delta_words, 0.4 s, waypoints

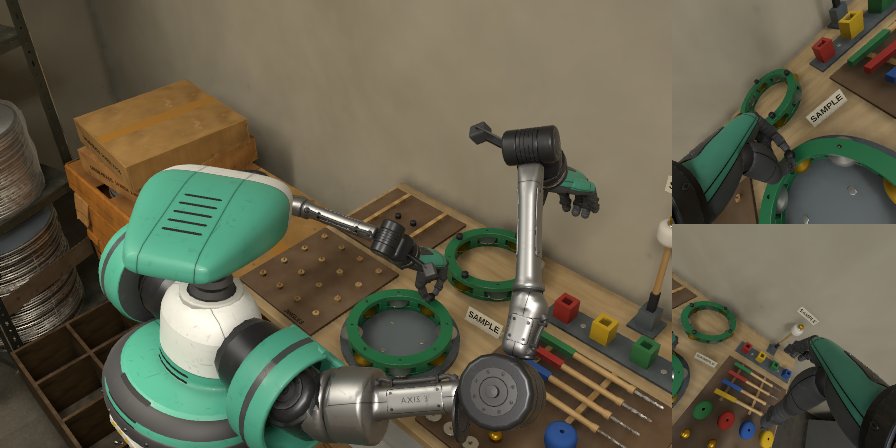R 301 690 896, 0 100 0, 74 0 67, 96, tips 15 -12 123, 21 106 124, 4 106 125, -13 107 122, -28 104 102. L 141 1037 1115, 0 100 0, -80 0 -60, 4, tips 16 -33 124, 16 -60 125, 6 -45 64, -10 -42 57, -22 -42 52. Base. Camera 1107, -4 60 80, 100 6 0

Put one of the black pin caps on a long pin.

R right 0 L down 3 near 1 close 4t500494499i501507498m500501500r500501500l500500500 B500500500
